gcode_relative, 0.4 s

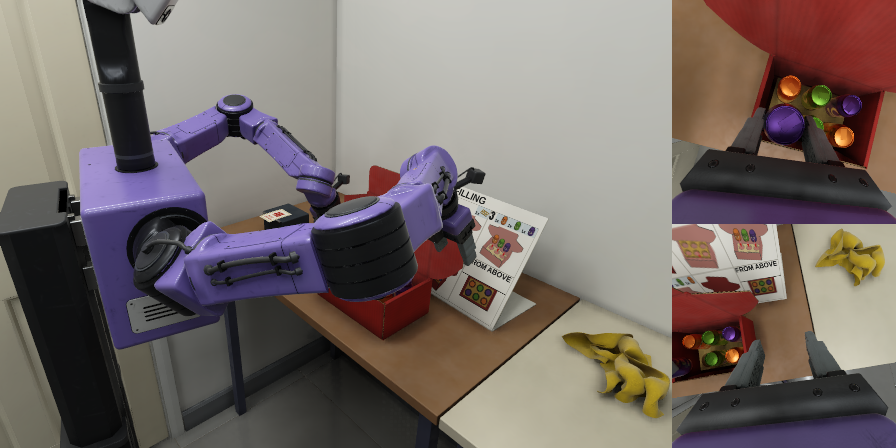R 579 -228 1134, 49 10 -86, 21 -98 0, 58. L 502 87 1027, 44 16 -88, 34 -94 0, 52. Base. Camera 10 -817 1565, 42 80 -43, 89 -46 1

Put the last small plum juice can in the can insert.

T2 G91 G1 X2.1 Y0.1 Z-68.2 A0.0 B0.0 C0.0 S42.1
